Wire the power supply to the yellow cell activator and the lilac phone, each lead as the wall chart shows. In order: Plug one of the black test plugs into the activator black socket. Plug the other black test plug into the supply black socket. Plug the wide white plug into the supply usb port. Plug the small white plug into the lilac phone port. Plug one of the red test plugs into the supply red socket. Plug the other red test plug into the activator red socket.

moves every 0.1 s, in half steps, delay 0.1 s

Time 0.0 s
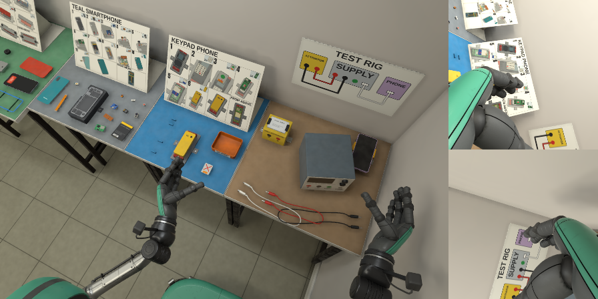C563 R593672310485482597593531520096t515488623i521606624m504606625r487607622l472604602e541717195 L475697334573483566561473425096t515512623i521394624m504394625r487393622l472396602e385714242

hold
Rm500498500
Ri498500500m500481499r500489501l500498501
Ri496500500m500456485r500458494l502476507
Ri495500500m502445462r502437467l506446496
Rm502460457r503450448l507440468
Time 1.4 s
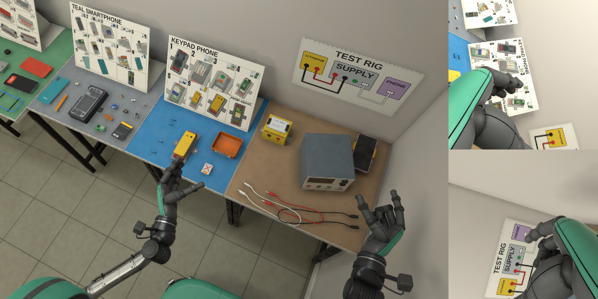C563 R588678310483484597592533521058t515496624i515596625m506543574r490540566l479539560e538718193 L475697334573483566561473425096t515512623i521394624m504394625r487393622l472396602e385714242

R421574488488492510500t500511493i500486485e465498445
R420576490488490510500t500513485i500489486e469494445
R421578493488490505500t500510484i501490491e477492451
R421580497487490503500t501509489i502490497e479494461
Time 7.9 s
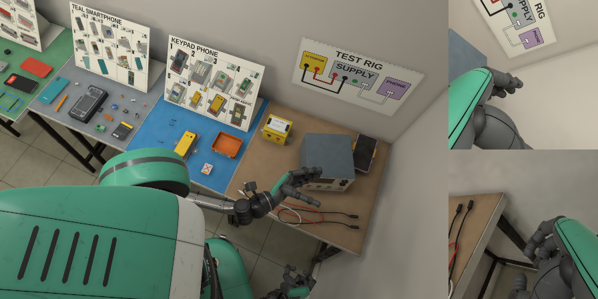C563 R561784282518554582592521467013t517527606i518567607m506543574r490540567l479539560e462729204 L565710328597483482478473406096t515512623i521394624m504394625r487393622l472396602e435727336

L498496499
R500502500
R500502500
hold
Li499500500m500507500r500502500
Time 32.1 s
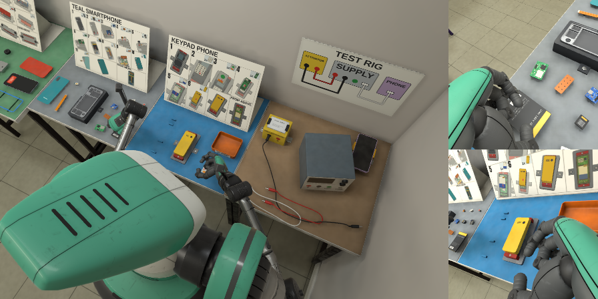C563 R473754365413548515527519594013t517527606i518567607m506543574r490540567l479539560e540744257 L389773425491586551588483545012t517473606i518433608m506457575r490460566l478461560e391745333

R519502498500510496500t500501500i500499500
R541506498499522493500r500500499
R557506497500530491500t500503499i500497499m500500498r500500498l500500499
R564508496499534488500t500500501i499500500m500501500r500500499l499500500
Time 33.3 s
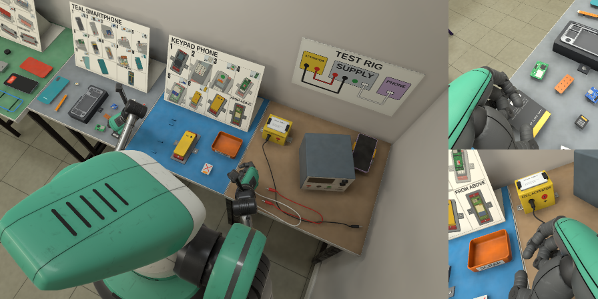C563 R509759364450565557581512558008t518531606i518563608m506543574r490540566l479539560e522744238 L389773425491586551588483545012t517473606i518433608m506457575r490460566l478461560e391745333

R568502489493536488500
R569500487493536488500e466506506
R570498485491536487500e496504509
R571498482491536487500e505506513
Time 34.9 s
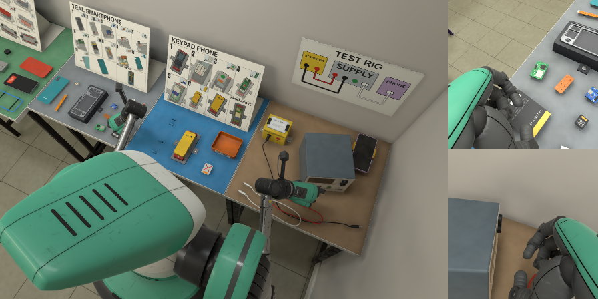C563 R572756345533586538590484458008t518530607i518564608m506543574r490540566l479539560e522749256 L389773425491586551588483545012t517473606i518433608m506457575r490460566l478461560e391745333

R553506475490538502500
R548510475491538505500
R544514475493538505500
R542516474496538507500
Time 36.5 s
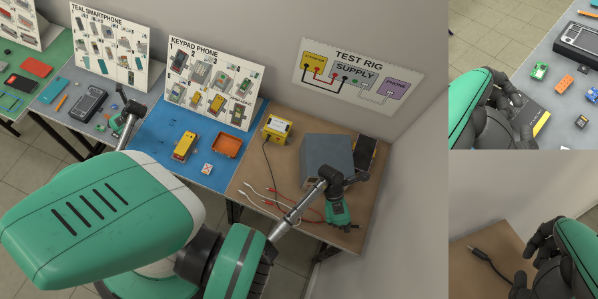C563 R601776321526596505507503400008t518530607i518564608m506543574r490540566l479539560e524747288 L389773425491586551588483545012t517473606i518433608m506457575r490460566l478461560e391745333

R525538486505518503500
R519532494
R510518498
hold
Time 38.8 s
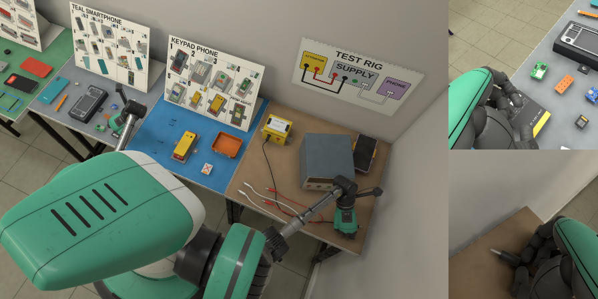C563 R612794320524597506495507400000t518536607i519557608m506543574r490540566l479539560e532743293 L389773425491586551588483545012t517473606i518433608m506457575r490460566l478461560e391745333

Rt500503500i500495500
R499498502i499500500 L503500499500502500500
R497480501500498500500t500501498i500498499r500500499 L515498487504510502500
R496460503501494498500t500504497i501495497m500500498r500500498l500500498 L530496475507520504500
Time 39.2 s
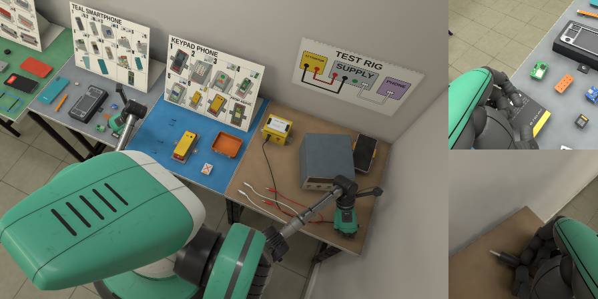C563 R612793320524597506495507400000t518537607i519555608m506543574r490540566l479539560e532743293 L390773425492586551588483544012t517473606i518433608m506457575r490460566l478461560e391745333

R490460506502480496500m500500497r500500497l501500497 L542496465511530505500
R484472510503468495500t500503499i500497499m500500497r500500497 L549496459513534504500
R481482511503462495500i501497499m500500497r500500497l501501497 L551496456513536504500e465500436
R482486514503462495500m500500497r500500497 L550496458514536503500e458492439
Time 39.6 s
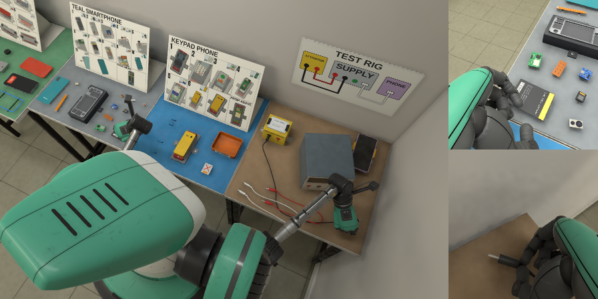C563 R610786322526596512512509401000t517537606i519553608m506543571r491540563l479539557e528745290 L400772418501581559596483522012t517473606i518433608m506457575r490460566l478461560e387747322

R484486514504462493500m500500497 L552496458514536503500
R482486514504462493500m500500497r499501498l500501499e480514450 L553496459515536501500
R482486514504462495500e498512437 L553496459513538500500
R481488515506460496500e513508428 L551496460512538499500
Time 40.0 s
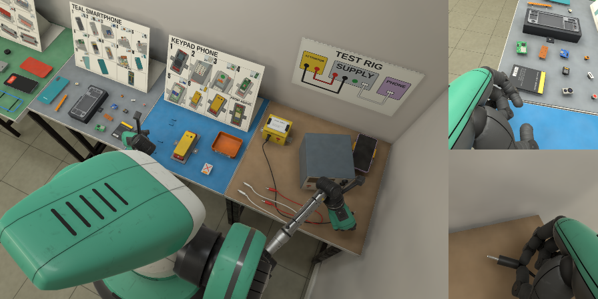C563 R606783325525594521540510409000t517537607i520553608m506543567r490541560l479540555e522749281 L411771409517574565598484494012t517473606i518433608m506457575r490460566l478461560e379745310

R476490517505460498500t501504498i500496498r500501499l500500499e522502424 L552496463512538499500
R472492520504462500500m500501499r500501498e526496428 L552496463510538498500
R469492523504462502500t501505497m500501498l500500498e517494446 L553496466507538499500
R466494524503460504500t501506497i501495497m500501498r500501498l500501498e504496460 L553496466507538499500
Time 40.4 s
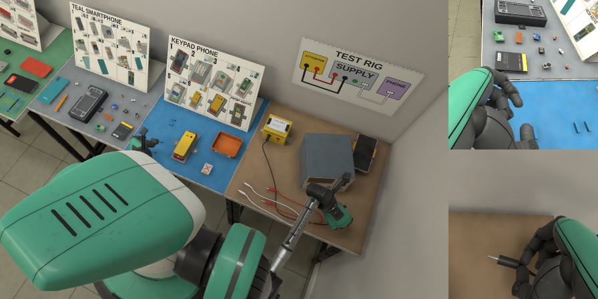C563 R600781329519593531564511424000t517537607i519553608m506544566r490542559l478541554e526749266 L423770400535569563593485465012t517473606i518433608m506457575r490460566l478461560e370740302

R468496520502460505500i501495498m500501498r500501498 L552498467505540498500
R471498515499460506500t501503499i501497499m500500499 L552498467505540498500
R473498509499462506500m500500501r500500501l501499501 L553496470504540500500e467474508
R478500505497462505500m500499502 L554496471502540501500e469476518
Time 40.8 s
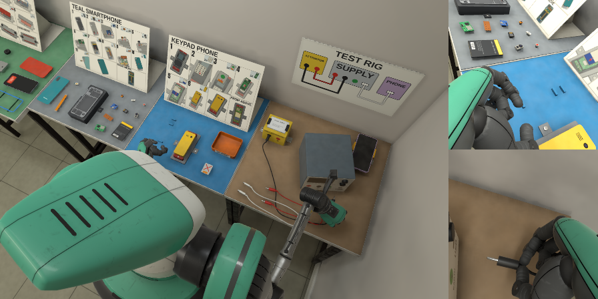C563 R593781334506594534583514447000t517537607i520552608m506545564r490543557l478542552e527749258 L435770393552567553579486440012t517473606i518433608m506457575r490460566l478461560e363735300

R480500499496462505500r500499502 L553496473502538501500e473478523
R482500496496462505500 L553496473502538501500e477482524
R483498494496462505500 L553496475502540501500e478482527
R482500496496462505500 L551496474502540501500e481484531
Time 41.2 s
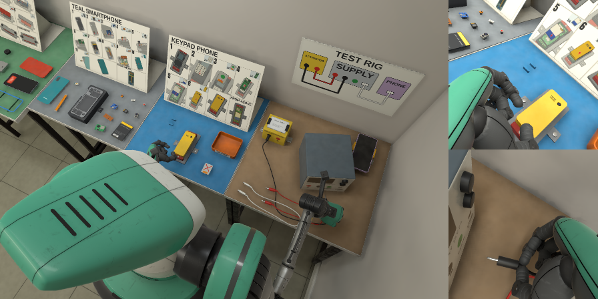C563 R588781333494595531595516471000t517537607i520552608m506544566r490541559l479541553e528746250 L447769386565567537558488420012t517473606i518433608m506457575r490460566l478461560e358730305

R484506510496468505500 L551496474502540501500e483484534
R490514524496474503500 L553496473502540501500e488488539
R497516530497486501500 L553496475502540501500e490488542
R500514527499496502500 L551496474502538501500e494488544
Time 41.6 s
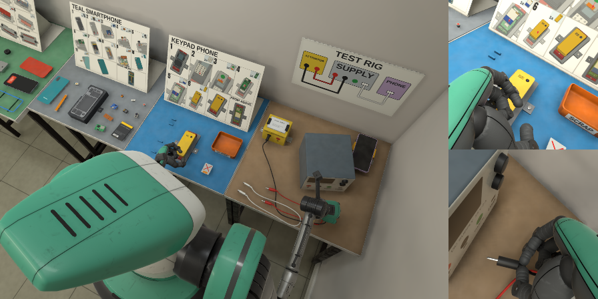C563 R585783336485596526598517492000t517537607i520552608m506544566r490541559l479541553e532745247 L459768380572567518533490406012t517473606i518433608m506457575r490460566l478461560e355728312

R501506516 L551496474502538501500
L552496472503540499500
R500500500 L550496471503540499500
L550494471503540499500
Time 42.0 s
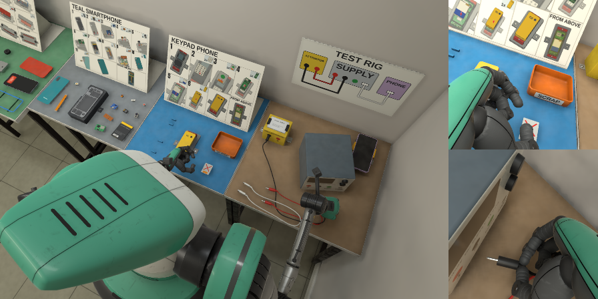C563 R585784339484595525598518493000t517537607i520552608m506544566r490541559l479541553e533745250 L470768373574567498505492400012t517473606i518433608m506457575r490460566l478461560e355726321

L550494471502540501500
L550496471502538501500
L548494470503538499500
L549494468503540499500
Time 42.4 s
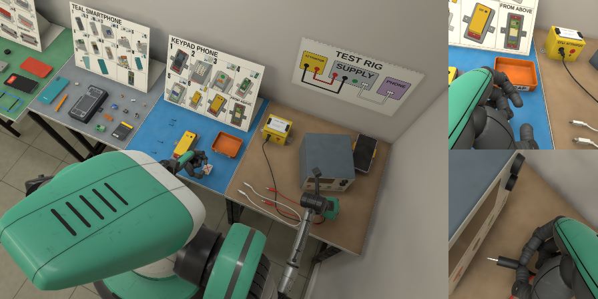C563 R585784339484595525598518493000t517537607i520552608m506544566r490541559l479541553e533745250 L480767366571567478476494403012t517473606i518433608m506457575r490460566l478461560e357725331

L549494468503540499500
L549494468503540499500
L549494468501540498500
L548494470501538498500
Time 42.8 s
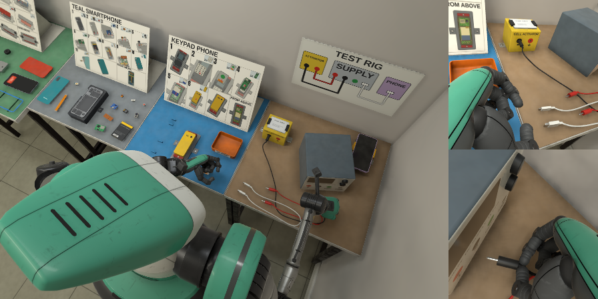C563 R585784339485595525598518493000t517537607i520552608m506544566r490541559l479541553e533745250 L490766358562568460449496414012t517473606i518433608m506457575r490460566l478461560e363725342

L542494474502532501500
L532494480502526501500
L517496488500516500500
L506498496
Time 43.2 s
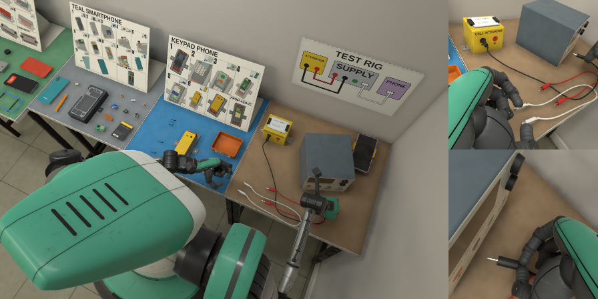C563 R585784339484595525598518493000t517537607i520552608m506544566r490541559l479541553e533745250 L498765352552568448432497427012t517473606i518433608m506457575r490460566l478461560e371724352

hold
L500500500
hold
R499500506500510500500
R500500513502520501500
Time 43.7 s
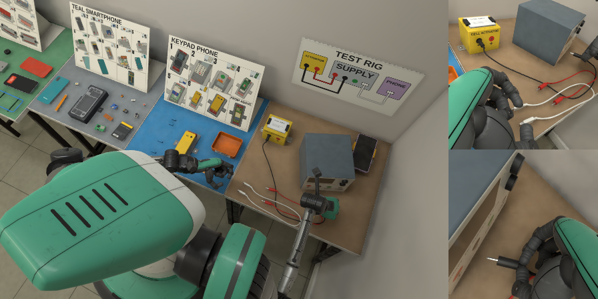C563 R585784339484595525598518493000t517537607i520552608m506544566r490541559l479541553e533745250 L498765352552568447431497428012t517473606i518433608m506457575r490460566l478461560e372723353

R499500520503526499500
R498500517500526500500
R499500511500516500500
hold
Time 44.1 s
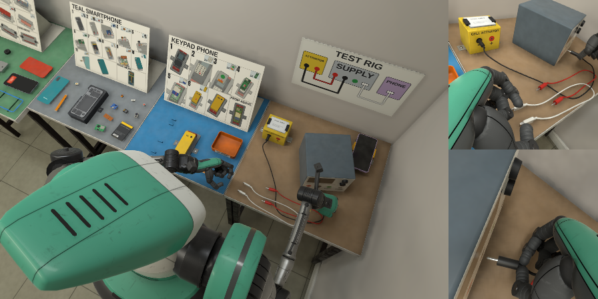C563 R585784342489595529595518476000t517537607i520552608m506544566r490541559l479541553e531747256 L498765352552568447431496428012t517473606i518433608m506457575r490460566l478461560e372723353

hold
R500498500
hold
hold
hold
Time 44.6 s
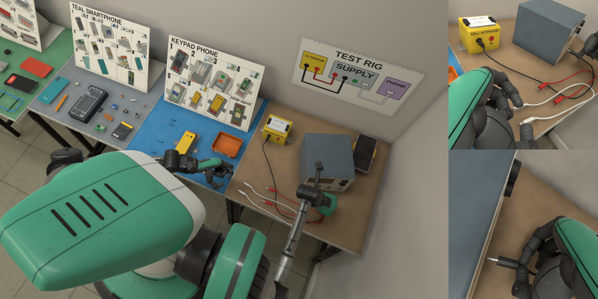C563 R585784343490595529595518474000t517537607i520552608m506544566r490541559l479541553e530747258 L498765352552568447431497428012t517473606i518433608m506457575r490460566l478461560e372723353

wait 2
R501500503
R501500507503500499500
R501498512
R500498513
R499498511
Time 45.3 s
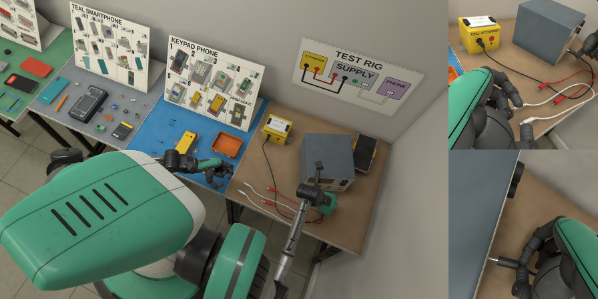C563 R585784344490595530595518474000t517537607i520552608m506544566r490541559l479541553e530747258 L498765352552568447431497428012t517473606i518433608m506457575r490460566l478461560e372723353

Rt501504498i500496498l500500501
R499500506t501505498r500501499l500501500
Rt501506497i500495497m500501499l500501499
Rt502507497i501494497m500501498r500501498l500501498
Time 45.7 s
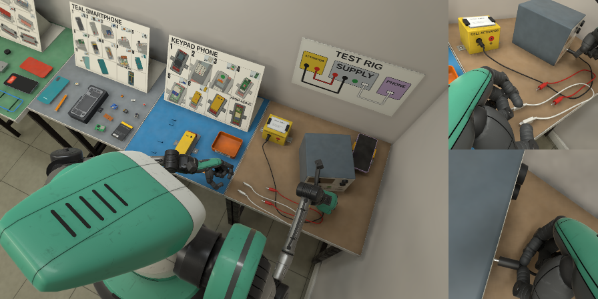C563 R586784345490595530595518474000t516537607i519552608m506544566r490542559l478541553e531748259 L498765352552568447431497428012t517473606i518433608m506457575r490460566l478461560e372723353

R499498511t502507496m500501498
R499498520502500501500m500500498r500501498
R499498524i501493496l500500499
R500496527
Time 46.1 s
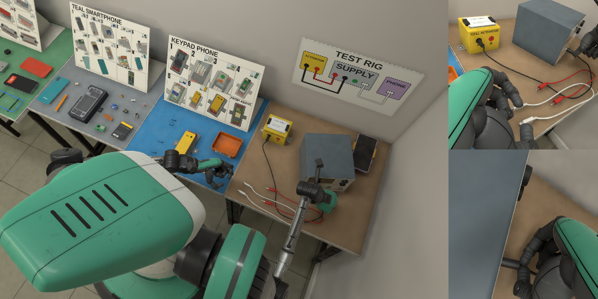C563 R586784346490595530595518474000t516538606i519553608m506545563r490543557l478542551e531748260 L498765352551568447431497428012t517473606i518433608m506457575r490460566l478461560e372723353

R500496531
R499498529
R499496529
R500496527
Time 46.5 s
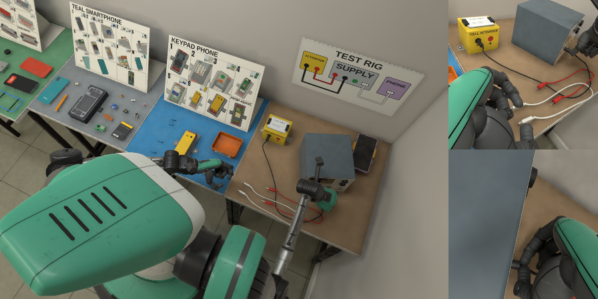C563 R586784347490595530595518473000t516538606i519553608m506545563r490543556l478542551e531748263 L498765351551568448431497428012t517473606i518433608m506457575r490460566l478461560e372723353

R500496518
R501498507e505498494
R500498500e505498489
R498498495500500500500
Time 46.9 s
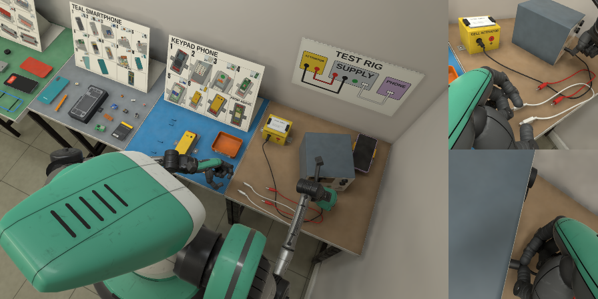C563 R586784348490595530595518474000t516538606i519553608m506545563r490543556l478542551e531748262 L498765352552568448431497428012t517473606i518433608m506457575r490460566l478461560e372723353

R498500495
R500500496t502506497i501494497
Rt502504498i501496498
Rm500500501l501500501
Rt501505498r500500501l500500501 Lt500498500i500502500
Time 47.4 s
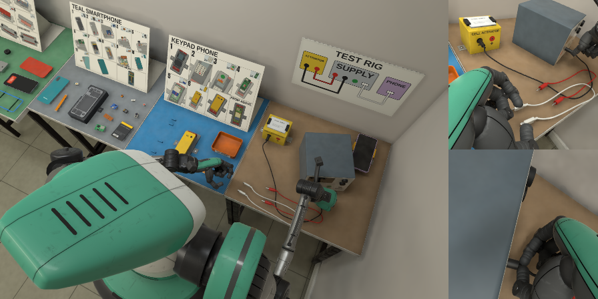C563 R585784348490595530595519474000t517537607i519552608m506545563r490543556l478542551e532748261 L498765352552568447431496428012t517473606i518433608m506457575r490460566l478461560e372723353

Rt501502499i500500499m500499503r500499502 Lt500498499i500502499m500500499
Rt500495501i498508500m500499507r500498506l501498505 Lt500498500i500502500m501500500
Rt500491500i498514500m500499509r500498508l501497505 Lt500499499i500502499
Rt499490500i498513500m500500507l501498506 Lt500497499i500504499m500500498r500500498l501499498
Rt500494500i499507500m500499503r500499503 Lt500501500i500501500m499500500r501500500l501500500
